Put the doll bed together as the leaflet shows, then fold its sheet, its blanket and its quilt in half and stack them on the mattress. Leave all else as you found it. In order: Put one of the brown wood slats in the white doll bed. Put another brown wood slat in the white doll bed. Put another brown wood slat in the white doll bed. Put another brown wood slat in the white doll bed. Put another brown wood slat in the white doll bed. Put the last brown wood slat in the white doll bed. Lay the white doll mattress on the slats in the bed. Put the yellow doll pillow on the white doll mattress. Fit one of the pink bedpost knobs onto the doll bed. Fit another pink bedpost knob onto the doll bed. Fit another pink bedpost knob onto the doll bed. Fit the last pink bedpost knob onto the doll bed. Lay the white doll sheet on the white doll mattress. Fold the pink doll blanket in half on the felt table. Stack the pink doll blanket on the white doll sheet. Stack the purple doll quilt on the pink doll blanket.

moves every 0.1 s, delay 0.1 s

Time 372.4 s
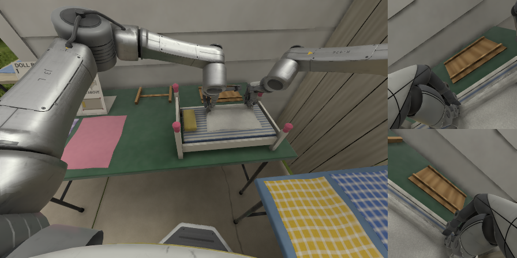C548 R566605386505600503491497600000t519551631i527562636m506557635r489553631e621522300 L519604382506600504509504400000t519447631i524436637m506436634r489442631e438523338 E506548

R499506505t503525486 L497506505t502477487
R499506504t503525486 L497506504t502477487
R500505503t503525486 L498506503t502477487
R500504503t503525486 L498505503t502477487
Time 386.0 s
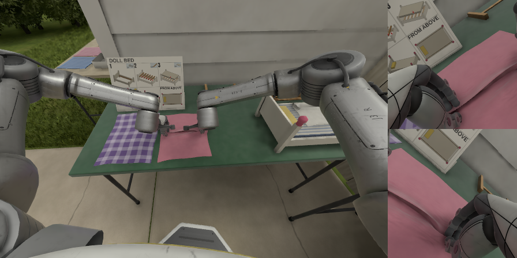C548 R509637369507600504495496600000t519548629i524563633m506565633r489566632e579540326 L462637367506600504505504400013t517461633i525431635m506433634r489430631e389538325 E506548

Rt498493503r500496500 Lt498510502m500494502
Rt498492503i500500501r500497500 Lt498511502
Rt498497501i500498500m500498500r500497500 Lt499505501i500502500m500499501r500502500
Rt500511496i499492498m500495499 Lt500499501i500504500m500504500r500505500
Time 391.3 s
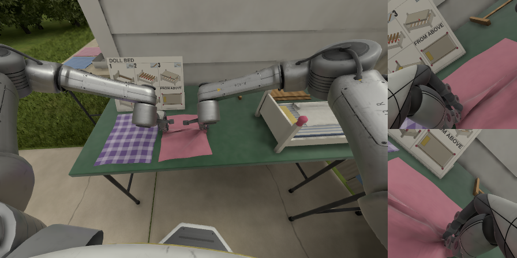C548 R510629369507600503495497600000t518549632i525558635m506555634r489551631e581535326 L461630366506600504505503400000t518454632i526444636m506442635r488445631e387533323 E506548

Rt503526486
Rt503526486
Rt503526486
Rt503526486 Lt499504501i500497501m500496500r500496501
Rt503526486 Lt497515502i501487502m500487501r500490501
Rt503526486 Lt496523501i500478501m500482500r500479501
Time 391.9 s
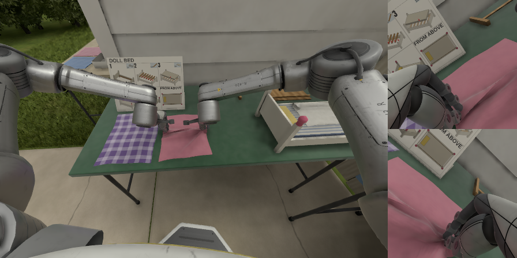C548 R510629369507600503495497600000t518549632i525558635m506555634r489551631e581535325 L462630366506600504505503400000t517457633i526442636m506439635r488442632e387533323 E506548

Rt503526486 Lt497520500i500480499m500485500r500484500
Rt503526486 Lt498511500i499488499m500491500r500490499
Rt503526486 Li499495499m500496500r500494499
Rt503526486
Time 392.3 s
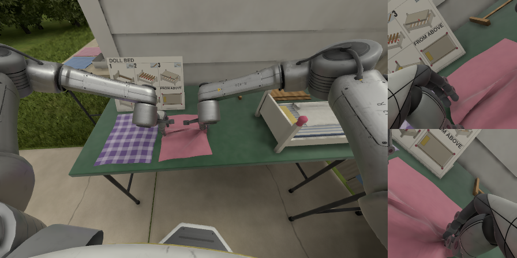C548 R510629369507600503495497600000t518549632i525558635m506555634r489551631e581535325 L462630366506600504505503400041t514478634i526421636m506422635r488424632e387533323 E506548

Rt503526486 Lt500499500i500500499
Rt503526486 Li500501499
Rt503526486
Rt503526486
Rt503526486
Rt503526486 L501500499
Rt503526486 L501501499501500500500
Rt503526486 L502503498
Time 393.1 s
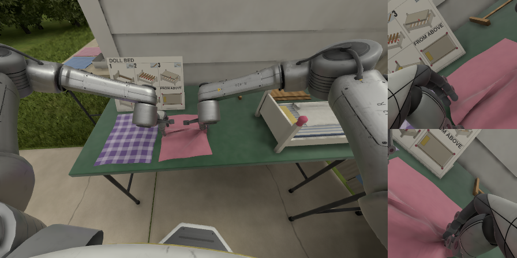C548 R510629369507600503495497600000t518549632i525558635m506555634r489551631e581535326 L462630366506600504505503400042t514479634i525420635m506421635r488420631e387534323 E506548

Rt503526486 L502504498501500500500
Rt503526486 L502505498
Rt503526486 L502505498502500500500
Rt503526486 L502505498
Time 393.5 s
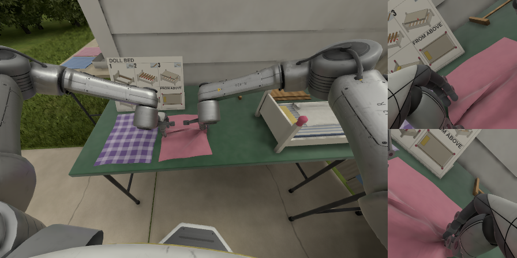C548 R510629369507600503495497600000t518549632i525558635m506555634r489551631e581535325 L462632366506600505505504400042t514479634i525420635m506421635r488420631e388535324 E506548

Rt503526486 L502504498
Rt503526486 L501504498
Rt503526486 L501505499
Rt503526486 L501505499
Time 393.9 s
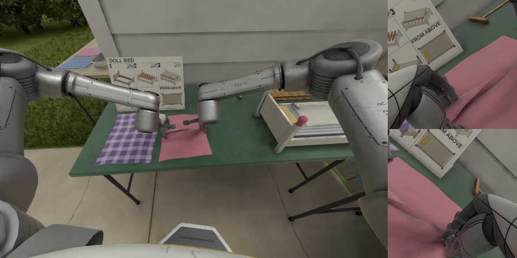C548 R510629369507600503495497600000t518549632i525558635m506555634r489551631e581535326 L462634366506600506505506400042t514479634i525420635m506421635r488420631e388538325 E506548

Rt503526486 L501504499
Rt503526486 L500503499
Rt503526486 L500502499
Rt503526486 L500503499
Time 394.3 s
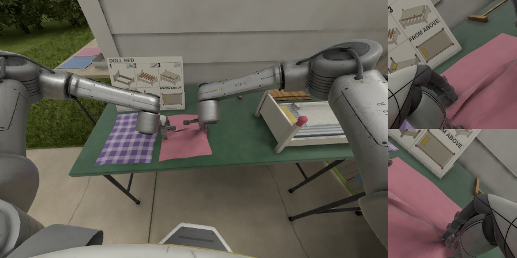C548 R510629369507600503495497600000t518549632i525558635m506555634r489551631e581535326 L463636366506600506505506400042t514478634i525420635m506421635r488420631e389539325 E506548

R501500499t503526486
Rt503526486 L500504500
Rt503526486
Rt503526486 Lt500500501
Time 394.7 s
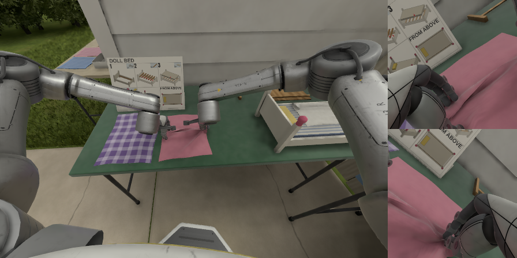C548 R510630369507600503495497600000t518549632i525558635m506555634r489551631e581535326 L463636366506600506505505400042t514478634i525420635m506421635r488420631e389539325 E506548

Rt503526486
Rt503526486 Lm500501500r500501500
Rt503526486 L500504499t500497500i499503500m500504500r500504500
Rt503526486 Lt501495500i499507500m500505500r500505500
Rt503526486 Li500504500m500505500r500505500
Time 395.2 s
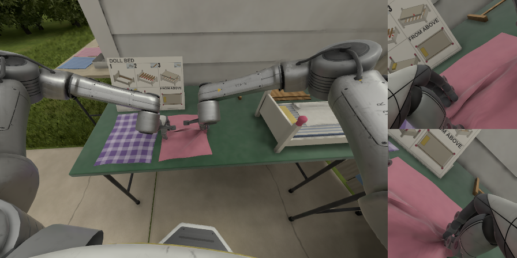C548 R510630369507600503495497600000t519549632i525558635m506555634r489551631e581535326 L463636366506600505505505400039t514478634i525422635m506423635r488423631e389539325 E506548

Rt503526486 Li500504500m500505500r500505500
Rt503526486 Lt500501500i500504500
Rt503526486 Lt501487498i499506499m500503499r500504500
Rt503526486 Lt503471492i499513496m500506497r500504500
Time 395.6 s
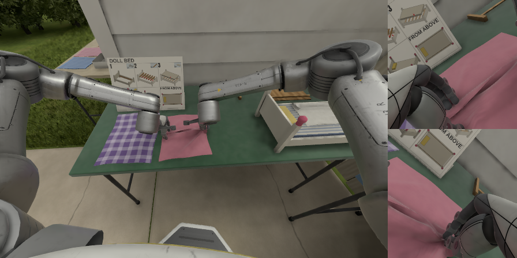C548 R510630369507600503495497600000t519549632i525558635m506555634r489551631e581535326 L463636366506600505505505400033t514477634i525429635m506429635r488428631e389539325 E506548

Rt503526486 Lt505458485i498519493m500510496
Rt503526486 Lt503468487i499514495m500509497r500503500
Rt503526486 Lt499491497i499507499r500505500
Rt503526486 Lt496521508i501490504m500492504r500497500
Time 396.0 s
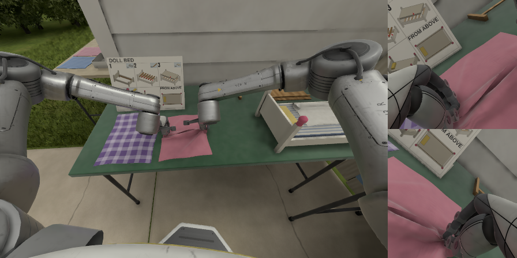C548 R510630369507600503495497600000t519549632i525558635m506555634r489551631e581535325 L462637366506600506505506400000t519448626i524439632m506437632r488433631e389540325 E506548

Rt503526486 Li501489503m500489505r500495500
Rt503526486 Lt497518505i502488503
Rt503526486 Lt497515504i501496501m500494502
Rt503526486 Lt497516503i500501500
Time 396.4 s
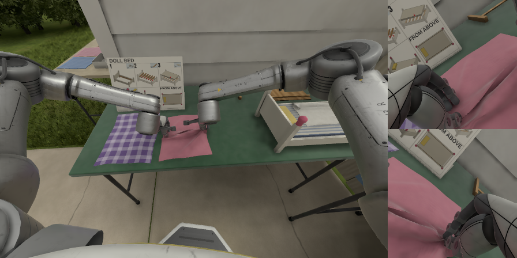C548 R510629369507600503495497600000t519549632i525558635m506555634r489551631e581535326 L463637366506600507505506400014t517460632i525428636m506431635r488429631e389540325 E506548

Rt503526486 L500499499t497517503m500495501
Rt503526486 Lt497518503
Rt503526486 Lt497515503m500499501
Rt503526486 Lt498512502m500502500
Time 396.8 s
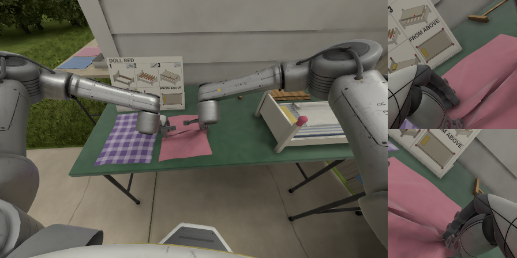C548 R510630369507600503495497600000t518549632i525558635m506555634r489551631e581535325 L463636366506600506505506400026t515470634i525429636m506426636r488429631e389539325 E506548

Rt503526486 Lm500503499
Rt503526486 Lt500499501i500504500m500505499r500503500
Rt503526486 Lt501495500i500506500m500506500r500505500
Rt503526486 Lt501494500i500506500m500505500
Rt503526486 Lt501494500i500506500m500506500r500505500
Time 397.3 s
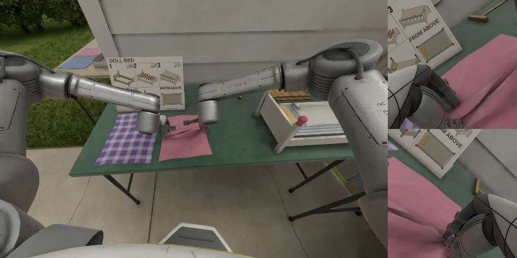C548 R510629369507600503495497600000t519549632i525558635m506555634r489551631e581535326 L463636366506600506505506400020t515468635i525433636m506431636r488431631e389539325 E506548

Rt503526486 Lt501494500i500506500m500506500r500505500
Rt503526486 Lt501493500i500506500m500506500r500505500
Rt503526486 Lt501497499i500507500m500506500r500505500
Rt503526486 Li500507499m500506499r500505500
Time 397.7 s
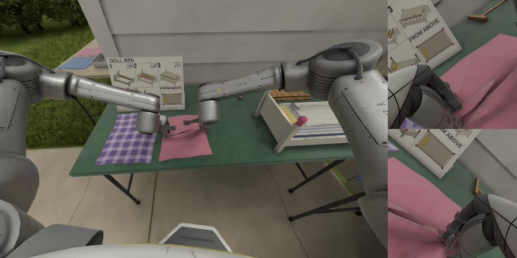C548 R510629369507600503495497600000t518549632i525558635m506555634r489551631e581535326 L463636366506600506505505400010t516466636i525440636m506439636r488438631e389539325 E506548

Rt503526486 Li500507498m500506499r500505500
Rt503526486 L501502500m500506500r500505500
Rt503526486 Lm500505500r500505500
Rt503526486 Lt501488497i499502499m500502498r500505500
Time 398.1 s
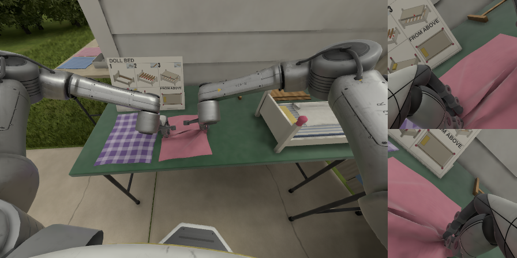C548 R510630369507600503495497600000t518549632i525558635m506555634r489551631e581535326 L463636366506600506505506400004t516467635i525448635m506445636r488444631e389539325 E506548

Rt503526486 Lt503475492i497509496m500505496
Rt503526486 Lt504465485i495515493m499508495
Rt503526486 Lt504467485i495516493m499508496
Rt503526486 Lt503470485
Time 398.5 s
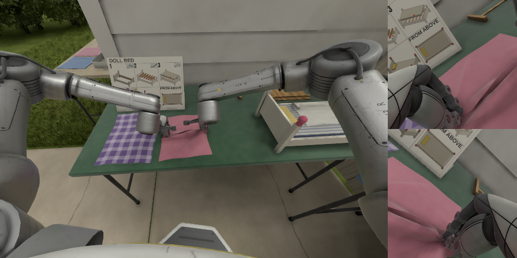C548 R510630369507600503495497600000t518549632i525558635m506555634r489551631e581535326 L463637366506600506505506400000t517457633i525449634m506449633r488449631e389539325 E506548

Rt503526486 Lt503472486i493519491m500505498
Rt503526486 Lt503471485m500505498
Rt503526486 Lt503471485i493519490
Rt503526486 L500499500t503471485
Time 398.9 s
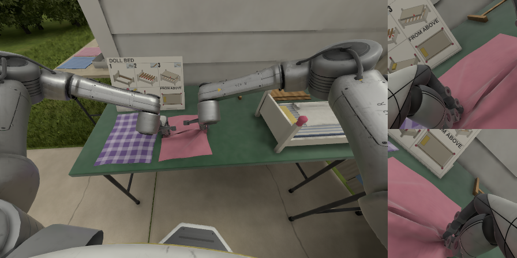C548 R510630369507600503495497600000t518549632i525558635m506555634r489551631e581535326 L463637366506600506505506400000t518454633i526449635m506453632r488449631e389539325 E506548

Rt503526486 L500497500t503471485m499504498
Rt503526486 L500494499t503471485
Rt503526486 L501492499t503472485
Rt503526486 L501490499t503472486
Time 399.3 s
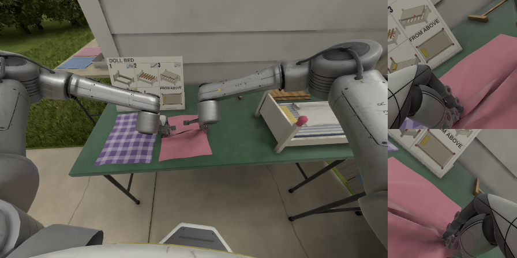C548 R510630369507600503495497600000t518549632i525558635m506555634r489551631e581535325 L463636366506600506505506400000t518452632i527447635m505454632r488449631e389539325 E506548

Rt503526486 L501489499t503473486
Rt503526486 L501489499t503473486
Rt503526486 L501490499t503473486
Rt503526486 L500491499t502482492i495512494m501497501r500496500
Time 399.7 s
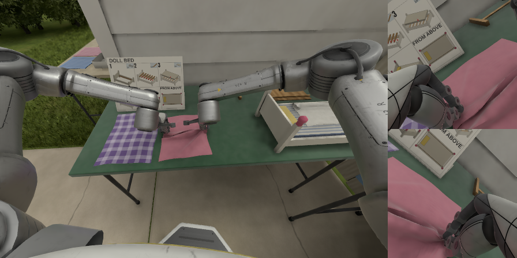C548 R510630369507600503495497600000t518549632i525558635m506555634r489551631e581535326 L463632366506600506505506400000t518452632i527447635m505455631r488449631e388536324 E506548

Rt503526486 L500493499t501482492
Rt503526486 L501495499t502476488i494516492m501500499
Rt503526486 Lt503485492i496513494m500499500
Rt503526486 Lt501494497i497507497m500497502
